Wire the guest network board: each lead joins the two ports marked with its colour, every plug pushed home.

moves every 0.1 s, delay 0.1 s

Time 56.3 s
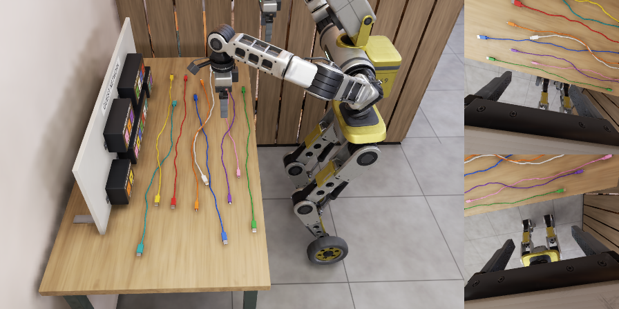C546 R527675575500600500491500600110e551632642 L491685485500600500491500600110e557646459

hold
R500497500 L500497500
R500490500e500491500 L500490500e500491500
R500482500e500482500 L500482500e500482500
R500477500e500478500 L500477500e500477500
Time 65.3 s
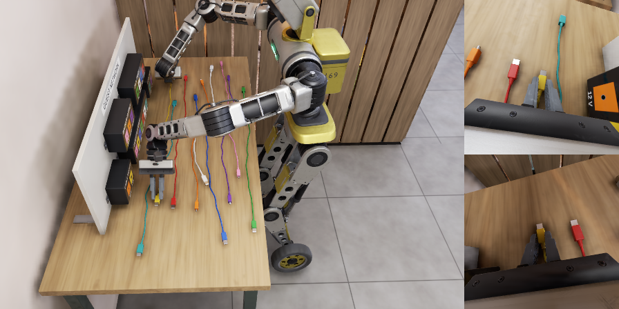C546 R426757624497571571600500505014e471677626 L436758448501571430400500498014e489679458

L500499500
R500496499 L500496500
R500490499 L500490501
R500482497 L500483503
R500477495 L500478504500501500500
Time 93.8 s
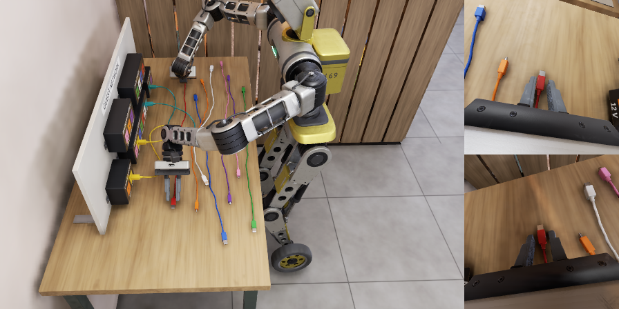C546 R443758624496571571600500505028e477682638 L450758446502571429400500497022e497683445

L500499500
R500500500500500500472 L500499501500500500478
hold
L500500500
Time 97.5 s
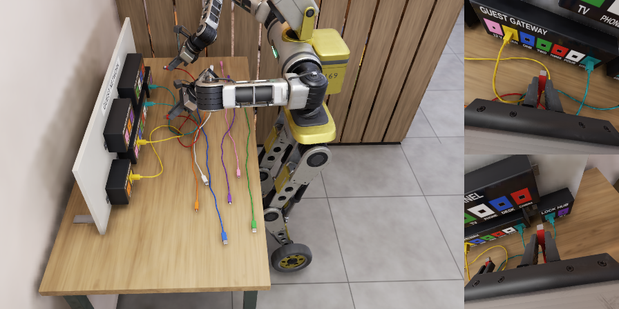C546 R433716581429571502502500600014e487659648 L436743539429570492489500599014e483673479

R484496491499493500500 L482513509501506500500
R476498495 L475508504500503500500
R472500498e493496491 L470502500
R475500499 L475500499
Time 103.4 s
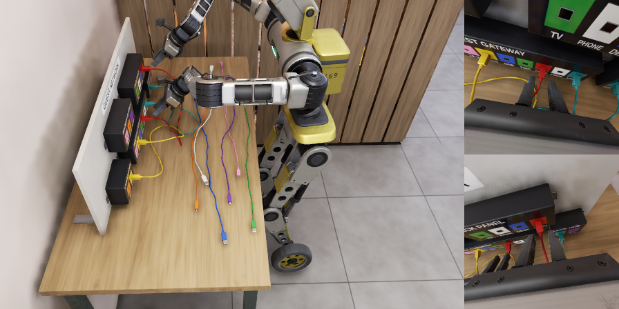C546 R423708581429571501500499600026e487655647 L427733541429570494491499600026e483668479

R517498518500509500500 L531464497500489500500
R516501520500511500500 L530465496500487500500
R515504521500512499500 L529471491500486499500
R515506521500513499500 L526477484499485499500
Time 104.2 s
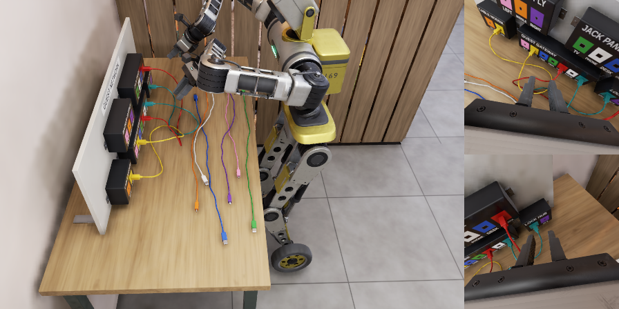C546 R436711597434571524534500594026e491657652 L449715528437570467453499588026e485656476

R517515514501517500500 L514511453500481500500e507488484
R518517513501517500500 L512515451500481500500e508488483
R518518511500516500500 L510519449500480499500
R517520510500516500500 L510521449500480499500
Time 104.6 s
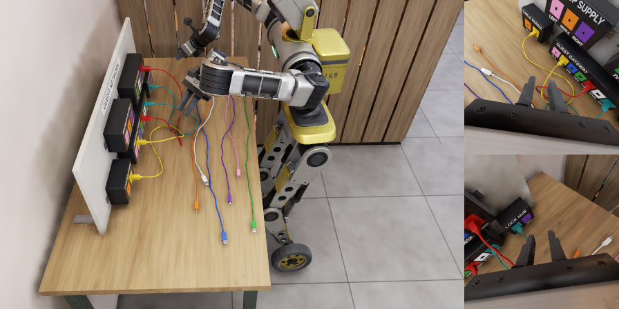C546 R444718603441570540556500583026e487659649 L455720507449571451430499572026e489652467

R517521509500516500500 L510523449499481500500
R517521508500516500500 L509523449499481500500
R516522507500516500500 L510522450500481500500
R515522506500516500500 L510522452500482500500
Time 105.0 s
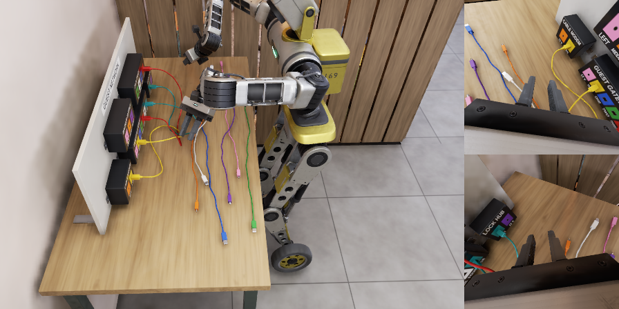C546 R452728608454570554577500564026e483664645 L460731483468571437411500545026e492658455

R515521506500515500500 L510521455500482500500
R514521506500514499500 L510520457500483500500
R512520506500513499500 L510518460500484500500
R511518505500512500500 L510516463500485500500
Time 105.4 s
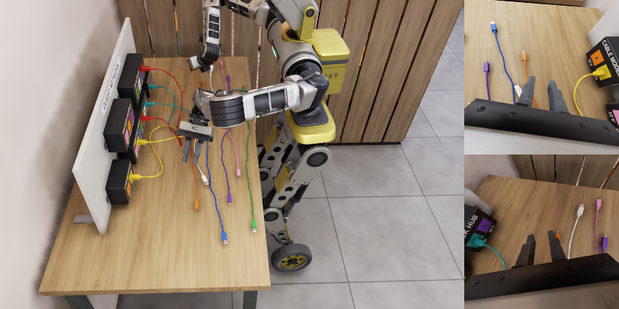C546 R458738610467570563589499546026e480670642 L464740464485571431402500521026e497664445

R510516504499511500500 L510513468500486500500
R509515505499510500500 L509511472500488500500
R507513504500508500500 L507508478500490500500
R505510503500506500500 L506506483500492500500
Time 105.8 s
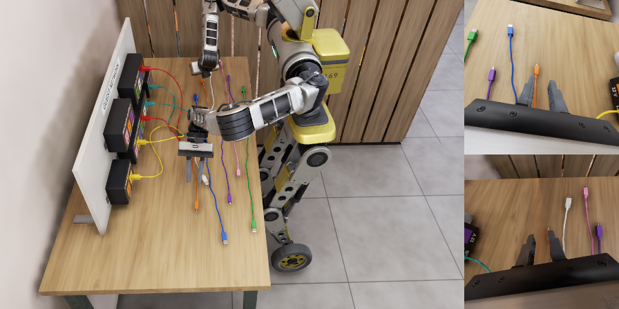C546 R462743612476571566594500534026e479675641 L468744452497571429400500504026e502667439

R503506502500504500500 L504504489500495500500
L502502495
hold
hold
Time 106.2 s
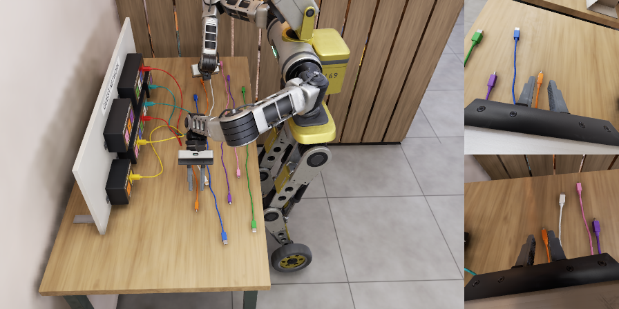C546 R463746613479571568596500529026e479676641 L470746448501571429400499498026e503668437

R499501501 L500501500
R499507504 L499506496
R500514506 L499513491500499500500
R500519508500499500500 L499519488
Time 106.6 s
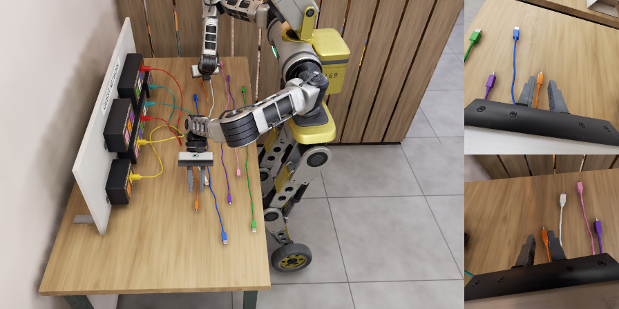C546 R462749614479571568596500529026e479677641 L470749446502571429400500497026e503669437

R499522509 L499522488500499500500
R499520508 L500520490
R499515506e501504502 L500516494e503514497
R499508503e499501498 L500509497
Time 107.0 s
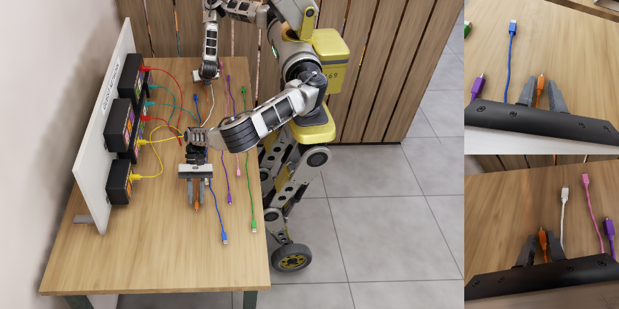C546 R462757618479571568595500530026e480681642 L469758442503571429400500496026e504674436

L500503499
R500500500
R501500500500500500474 L500499500500500500474
hold
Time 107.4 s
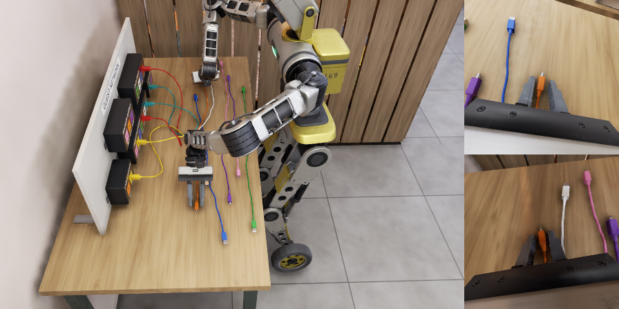C546 R462757618479571568595500530011e480680642 L469758442502571429400500496011e504675436

L500500500
hold
hold
R500496500 L500496500
R500490499 L500490501
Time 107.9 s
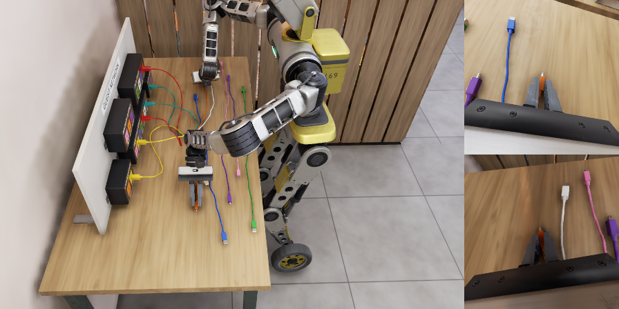C546 R462757618479571568595500530011e480680642 L469757442502571429400500496011e504675436

R501482497 L500482503
R501477495500499500500 L500477504
R503473492500498500500 L498478504500502500500
R505472488500496500500 L494482504500505500500
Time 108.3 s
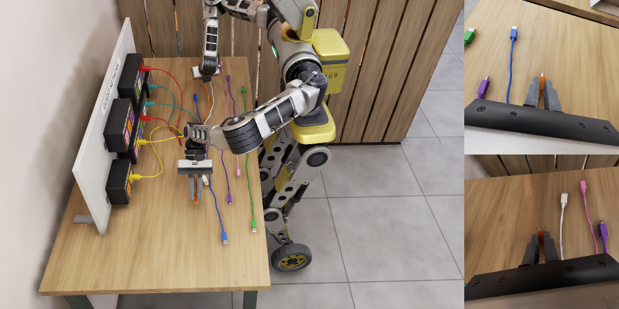C546 R463748616477571567595500532011e480676643 L469748443501571429400499498011e506670435

R505472482500494500500e495485492 L491487504500508500500
R503472477500492500500e489475482 L489490504500510500500
R501474472501491500500e485469473 L488493504500512500500
R498476468501489500500e485467467 L486496504500514500500
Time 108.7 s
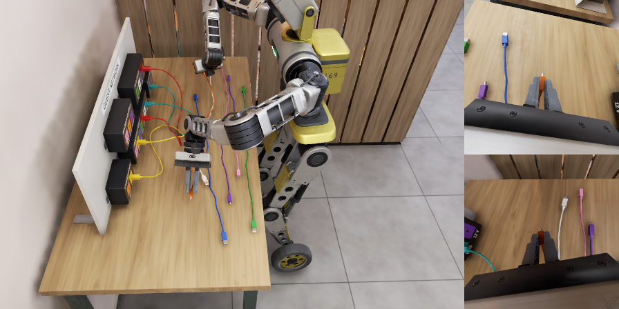C546 R464735606470571564591500542011e476666636 L464744445491571430401500512011e506667434

R495478464500488499500e488468465 L485498503500516500500
R493479461500487499500e492467462 L484498504500517500500e504501494
R490481458500486500500e494474463 L484499504500517500500e507506492
R488482455500486500500e495480465 L484500503500517500500e508504493
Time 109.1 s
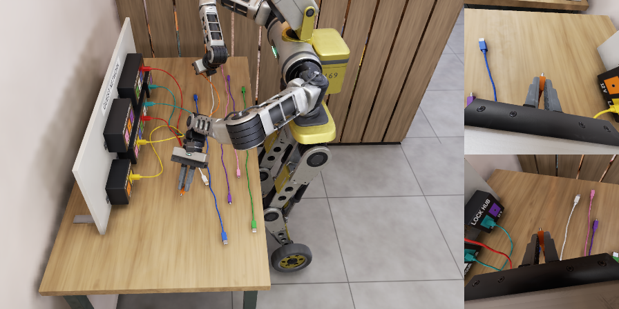C546 R461725587457570556579500561011e472653620 L457743447472571435408500539011e508667433

R486483453499485500500e499477463 L483499503500518500500
R485484452499484500500e501479465 L484499503500519500500
R485485451500484500500 L485500503500519501500
R484486449500484500500 L486501503500519500500e514507489
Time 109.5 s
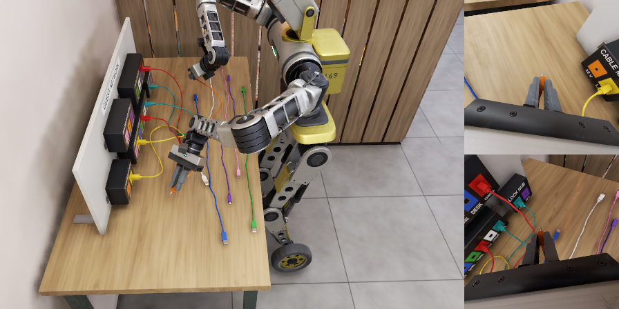C546 R455718566445571545562499578011e472645604 L450743448455570445422500563011e512667430

R484488449499484500500 L487500504500520500500e516509488
R484489448499484500500 L488500503500519500500e515504489
R485490448500483501500 L489499504501519501500e515500490
R486492447500483501500 L491501503501519500500e517506490
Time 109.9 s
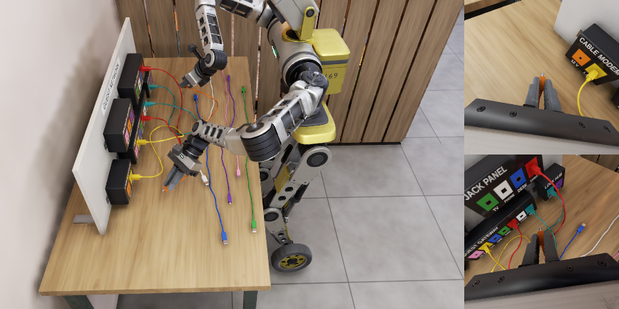C546 R448714543436570530542499591011e473644592 L445743450441571460444500583011e518669425

R487494447500484500500 L493502503500519500500e519508489
R487496448499485500500 L494502503500518500500e517508491
R488497449499485500500e501510476 L494502504500517500500e516507492
R489499451500485500500e501513477 L495503503500516500500e514506493
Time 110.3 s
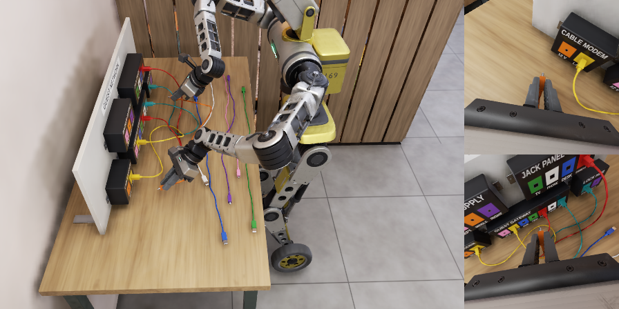C546 R444712520431571515520499598011e474646580 L442744451433571477468500595011e526672421

R489502453500486500500 L495504502500515500500e513506494
R488503456499488500500 L494504503500514501500e509506495
R487505460499489500500 L493505503500513500500e505504498
R485505465499490501500 L490504502500511500500
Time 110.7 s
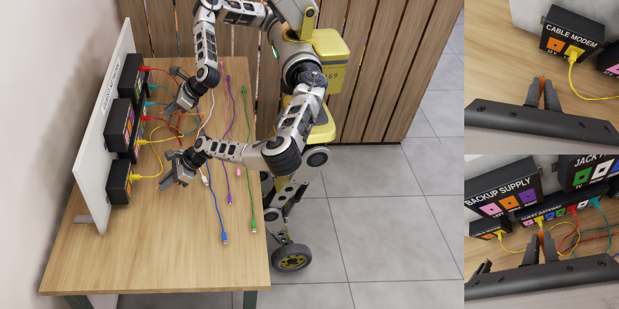C546 R439713503430571503504500600011e476652570 L440746452430570490486500599011e530674419

R482506472500492500500 L486504502500508500500
R478505479500495500500 L482504501500506500500
R473504489499497500500e502507494 L476502500e485504507
R470502497e498511497 L471500500500501500500
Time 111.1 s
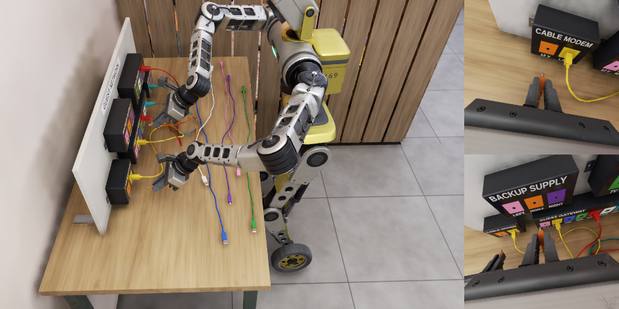C546 R430715494430571497496500600011e477657564 L432747452429570496495500600011e525675421

R474500499e498511498 L475500500
R482500500 L482500500
R492499500 L491500500
L498499500
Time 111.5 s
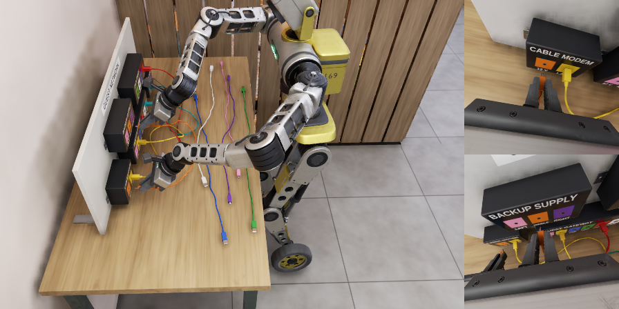C546 R422715493430571496495500600011e477660564 L423747452429571497495500600011e519675425

hold
hold
R500500500 L496501499
L492501499
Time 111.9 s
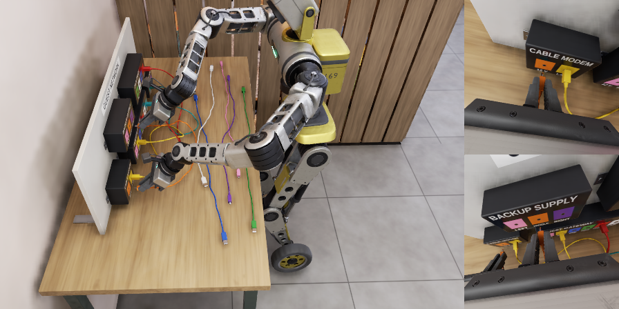C546 R422715493429571496495500600011e477660564 L423747452429570497495500600011e519675425

L492501500
L494500500
L494500500
R499500500 L493500500
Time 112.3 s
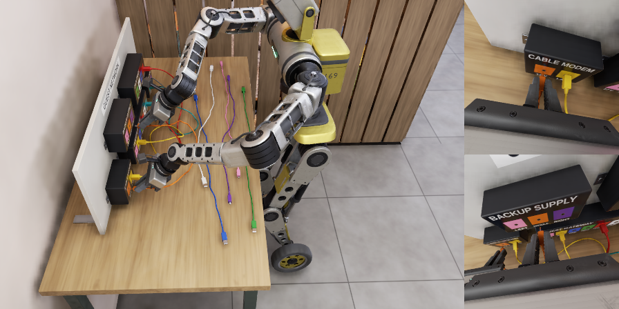C546 R422715493429571497495500600011e477660564 L419747452429570497495500600011e516675426

R495500500 L493500500
R492500500501500501500 L493500500500500501500
R491500500 L490499499
R492500500 L489499499500500502500
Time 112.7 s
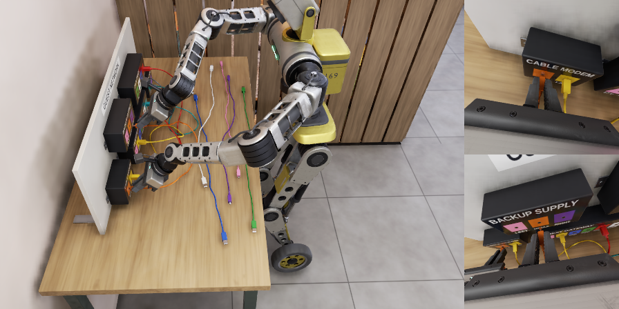C546 R419715493429570497495499600011e477661563 L417747452429570497495500600011e515675427

R492501500 L489499499
R492501499 L489499499
R492501500 L490499499
R491501501499500501500
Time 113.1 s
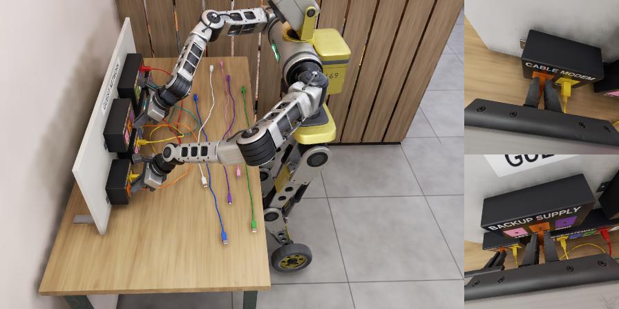C546 R417715493429570497495499600011e477662562 L417747452429571497495500600011e514675428

R489500501 L493499499
R487500502 L497500499500500501500
R487499502500501502500 L499500499
R487499503 L501500499500500500500
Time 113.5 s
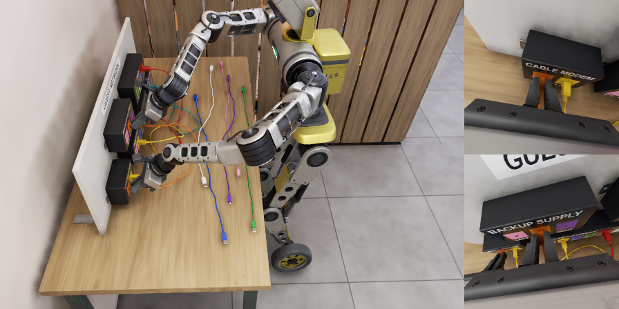C546 R415715493429571497495500600011e477663562 L417747452429570497496500600011e514675428

R488499503
R488499503500500503500
R491500502
R495500502500500502500
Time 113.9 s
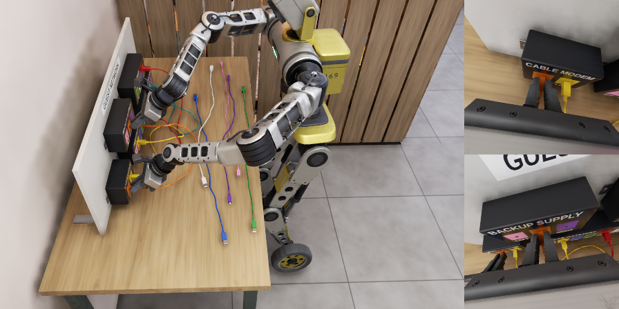C546 R415715493429571497495500600011e477663561 L417747452429570497496500600011e514675428

R497500501500500501500
R499500501
hold
hold
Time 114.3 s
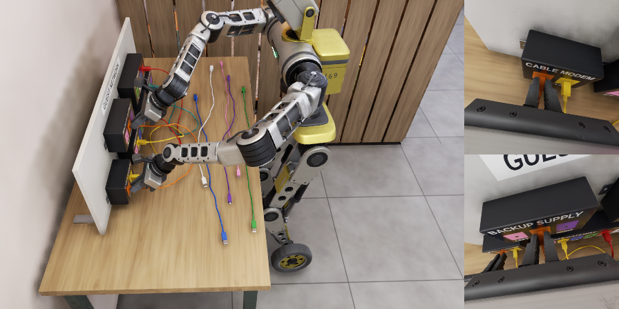C546 R415715493429570497495500600011e477662562 L417747452429570497496500600011e514675428

R499500500500500500512 L501500499500500500512
hold
hold
hold
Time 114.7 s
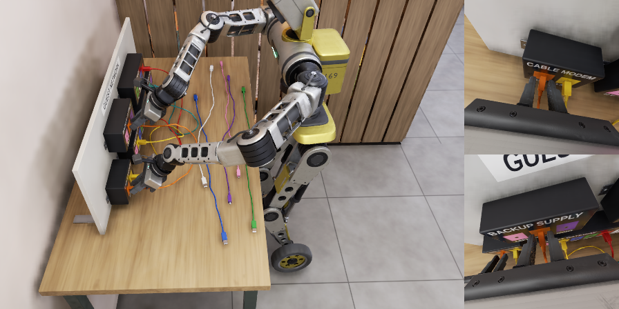C546 R415715493429570497495500600023e477663562 L417747451429570497496500600023e515675427

hold
R501500500
R502499500 L501499501
R504497501 L504497501
R508493501 L508494500
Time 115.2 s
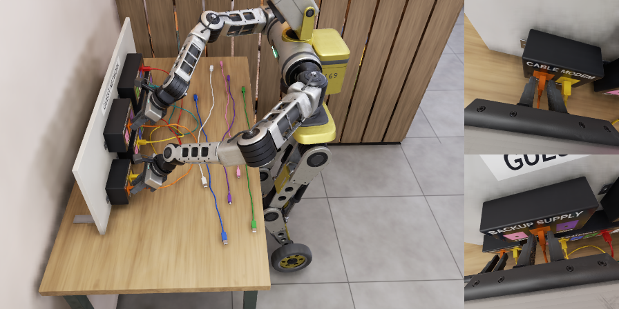C546 R416715493429570497495500600023e477662562 L418747452429570497496500600023e515675427

R514488500 L514488500
R520484501500501500500 L520483501500499500500
R522485509500503500500 L523482500500497500500
R520489518500505500500 L523483500500495500500
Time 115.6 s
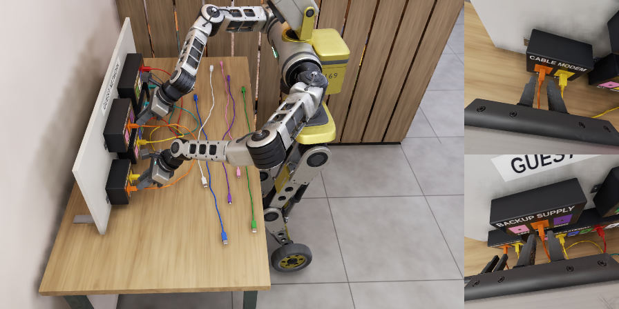C546 R425708496429570499498500600023e477656565 L427739452429570495493500600023e523672423

R518493526500508500500 L522484501500493500500
R518496532500510500504 L521486500500490500504
R517499538500511499500 L520488500500488499500
R516502543500512499500 L519491501500486499500
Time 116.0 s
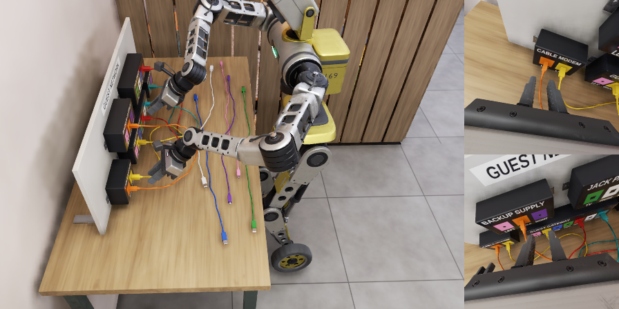C546 R431707508429570507510500599027e475649574 L435734452431571486480500598027e529671420

R516504547500514500500 L518493502500484500500
R516506549501515500500 L518495501500483500500
R516507550501516499500 L517497501500483500500
R516509552500516499500 L516499502500482500500e487498506
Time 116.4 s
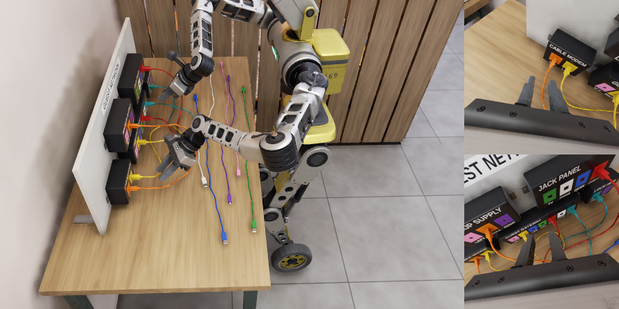C546 R438709529432570522531500595027e473646585 L443732453436571469456499590027e527671421

R516511553500516500500 L516502502500481500500e483496508
R517511553501516500500 L517503502500481499500e482500510
R517512552501516499500 L517503502500481499500
R517513551500516499500 L517504502499481500500
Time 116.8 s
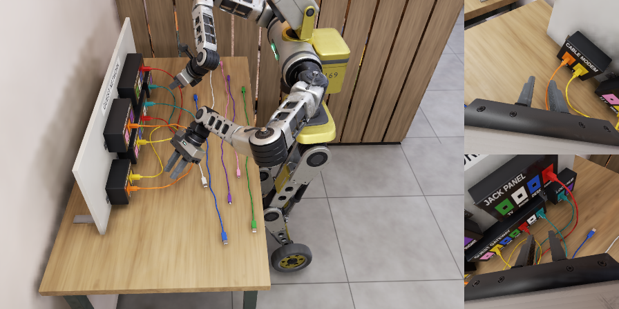C546 R446714555440570539555500584027e472646597 L451732454449571451430500572027e520671424

R517512552500516500500 L517503502499481500500
R518514552500516500500 L519504502500481500500
R518514550500516499500 L520504503500481500500
R518515550501516499500 L520503504500481500500
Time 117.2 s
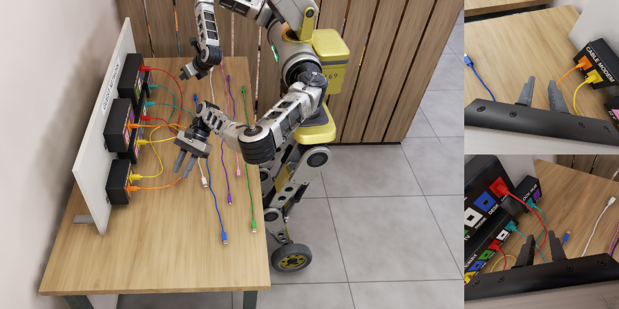C546 R453720577451571551573500569027e472648611 L460734455465570438413500549027e513673428

R517516550501516500500 L520503504500480499500e485503512
R516516550500516500500 L520503506500480499500
R516517550500516500500 L519504508500481500500
R516518550500516500500 L518505511500481500500
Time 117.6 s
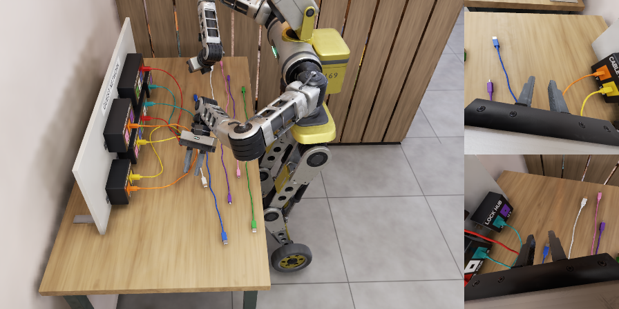C546 R460727599465570562587500549027e475652626 L468736458485571431402500521027e507675433

R514518549500515500500 L516505514500481500500
R513519548500515499500 L513506517500482500500
R512519547500515500500e519510533 L510507519500482500500e473461533
R511519546500514500500e521509531 L508508520500482500500e473458536
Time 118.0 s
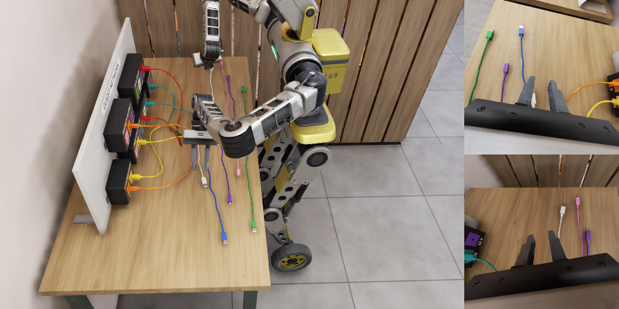C546 R465734618478571567595500531027e482658642 L473739465502571429400500498027e498672443

R510518544500513500500e524516532 L504507518500482500500e482483528
R509517540500513500500e528526534 L503512518501484499500e486500522
R508514537501511500500e528525530 L499511515501486500500e489504518
R507513534501510500500e524519522 L498510512500487501500
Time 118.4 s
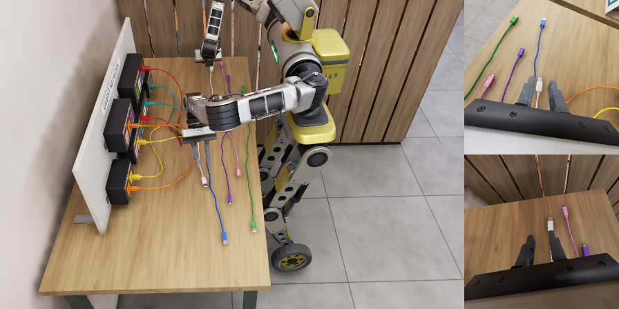C546 R468742636491571570599500512027e493666656 L474742473519571432404500473027e491669453

R505511526500508500500e521516517 L497510508500490500500
R503508519500506500500e517514513 L496509506500493500500
R502504510 L497505503500496500500
R501501503
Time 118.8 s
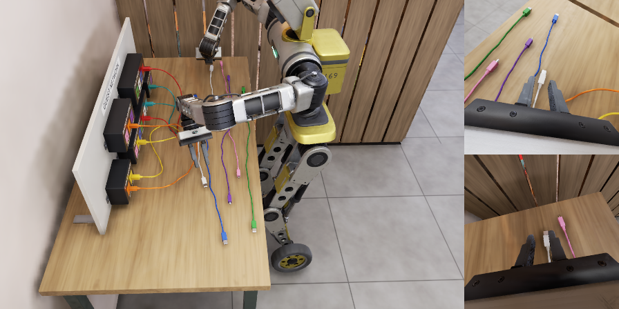C546 R470746645498570571600500503027e500672662 L473746475527570434408500462027e489672457

hold
hold
hold
hold
R501507498500503500500 L501505494500503500495
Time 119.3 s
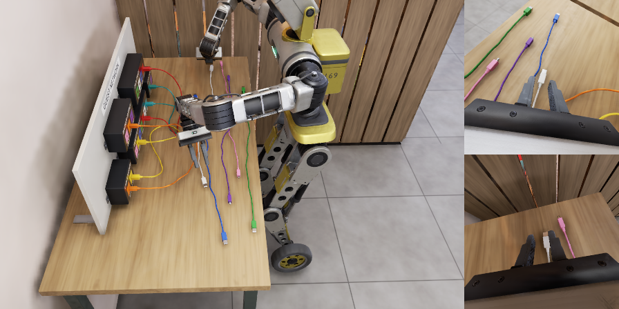C546 R470746644498570571600500503027e500672662 L473746475526571434407500463027e489672457

R503515498500505500500 L501512488500505500500
R503520499500505500500 L502518486501505500500
R502522501 L502520488501504500500
R501519503 L502519491500503500500
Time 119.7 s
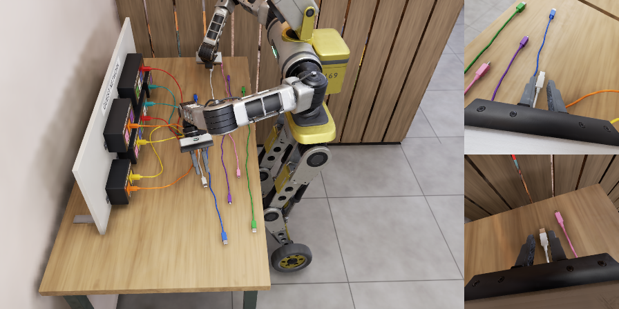C546 R471753644502570571600500497027e496675659 L473753470522571433405500469022e491675454

R501515504e501510500 L501516495
R501509503e503507502 L500509498
R500503501e501504500
hold
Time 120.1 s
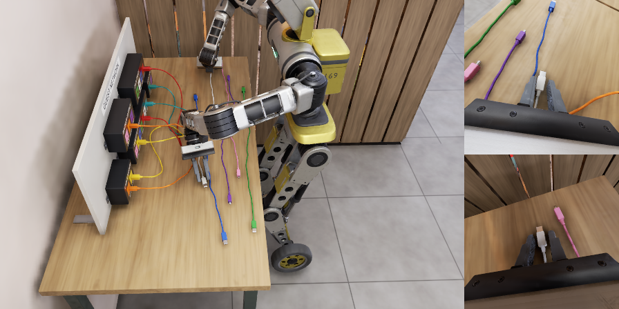C546 R471757645502570571600500497027e497677659 L474757469521571433405500470022e491677454

R500500499500501500473 L500501500500500500478
L500500500
hold
hold
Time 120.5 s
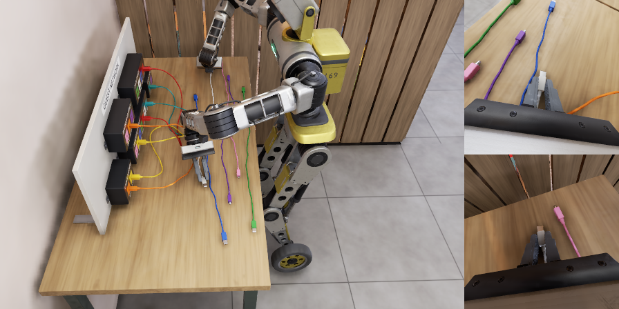C546 R471757645503570571600500496014e496677659 L474757469521571433405500470014e491677454

R500499500 L500499500
R500496500 L500495500
R500490499 L500490501
R500483498 L500483503
R499477496500499500500 L499477504
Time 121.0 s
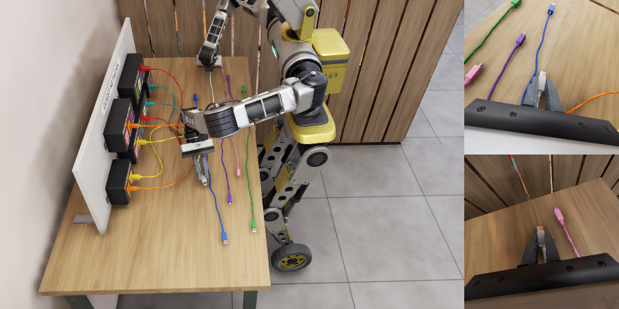C546 R471752644502570571600500497014e498676660 L474751469521571433405500470014e491675453

R496476496500498500500 L500474504500502500500
R492478497500496500500 L502474504500505500500
R489481497500494500500 L502475507500508500500
R486483497500493500500 L501476512500510500500e499477507
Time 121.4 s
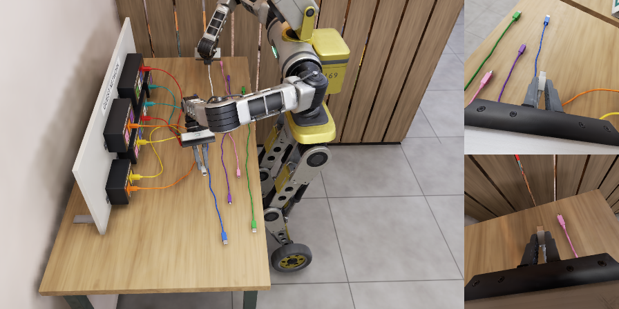C546 R468744643498571571600500502014e500673661 L474742471516571432403500477014e492668452

R482484498500491500500 L500479519500512500500e495475517
R479485498500489500500 L498481525500513500500e494478520
R478486497500488500500 L497482531500514500500e492479529
R477487496501488500500 L495484536500516500500e492480533
